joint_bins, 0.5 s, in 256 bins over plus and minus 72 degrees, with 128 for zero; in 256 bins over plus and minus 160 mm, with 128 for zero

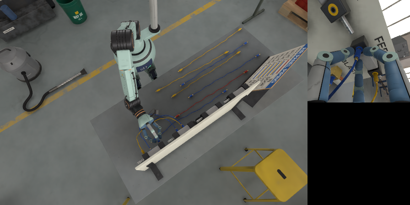R joints 30 40 107 -37 -61 79, 660 -243 1092, 99 2 -10, 7 -86 50, 22, tips 0 -19 146, 16 9 147, -16 10 147. Torso joints 313. Base. Camera 844 -285 2083, -35 13 -93, 54 84 -8

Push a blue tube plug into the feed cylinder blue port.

128 129 127 128 128 128 0 128 134 129 121 124 128 135 124 128 128 128 128 128
